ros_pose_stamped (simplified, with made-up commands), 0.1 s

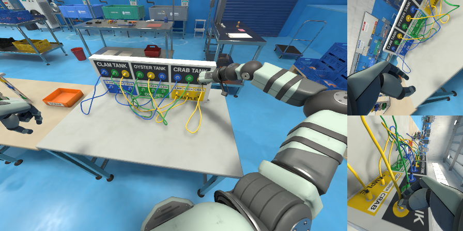R 605 -398 989, 61 -29 -74, 51 85 9, 0, tips 9 30 105, 15 43 106, 6 38 53, -8 37 46. L 474 279 1081, 9 18 -98, -91 42 -1, 11, tips 13 -23 104, 13 -56 105, 6 -36 63, -8 -34 56. Base. Head -22 48. Camera 127 -32 1359, 62 -25 -75, -37 -93 0
right_pose: {position: {x: 0.6048, y: -0.3977, z: 0.9895}, orientation: {x: 0.265, y: 0.894, z: -0.056, w: 0.356}}
right_gripper: {position: 0.0000}
right_thumb: {thumb_x: 0.0085, thumb_y: 0.0297, thumb_z: 0.1048}
right_index: {index_x: 0.0148, index_y: 0.0434, index_z: 0.1057}
right_middle: {middle_x: 0.0056, middle_y: 0.0379, middle_z: 0.0528}
right_ring: {ring_x: -0.0084, ring_y: 0.0365, ring_z: 0.0463}
left_pose: {position: {x: 0.4743, y: 0.2786, z: 1.0814}, orientation: {x: -0.538, y: 0.837, z: 0.053, w: 0.089}}
left_gripper: {position: 0.0107}
left_thumb: {thumb_x: 0.0126, thumb_y: -0.0228, thumb_z: 0.1042}
left_index: {index_x: 0.0126, index_y: -0.0559, index_z: 0.1054}
left_middle: {middle_x: 0.0057, middle_y: -0.0364, middle_z: 0.0626}
left_ring: {ring_x: -0.0082, ring_y: -0.0339, ring_z: 0.0556}
base: {forward: 0.0000, left: 0.0000, turn_left: 0.000}
head: {pan: -0.383, tilt: 0.838}

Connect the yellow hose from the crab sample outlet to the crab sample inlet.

right_pose: {position: {x: 0.6034, y: -0.3982, z: 0.9887}, orientation: {x: 0.263, y: 0.895, z: -0.055, w: 0.355}}
right_thumb: {thumb_x: 0.0135, thumb_y: 0.0397, thumb_z: 0.1019}
right_index: {index_x: 0.0158, index_y: 0.0374, index_z: 0.1027}
right_middle: {middle_x: 0.0056, middle_y: 0.0369, middle_z: 0.0588}
right_ring: {ring_x: -0.0084, ring_y: 0.0345, ring_z: 0.0513}
left_pose: {position: {x: 0.4743, y: 0.2785, z: 1.0814}, orientation: {x: -0.538, y: 0.837, z: 0.053, w: 0.089}}
left_gripper: {position: 0.0110}
left_thumb: {thumb_x: 0.0121, thumb_y: -0.0232, thumb_z: 0.1042}
left_index: {index_x: 0.0125, index_y: -0.0560, index_z: 0.1054}
left_middle: {middle_x: 0.0057, middle_y: -0.0364, middle_z: 0.0627}
left_ring: {ring_x: -0.0083, ring_y: -0.0338, ring_z: 0.0550}
base: {forward: -0.0001, left: 0.0001, turn_left: 0.000}
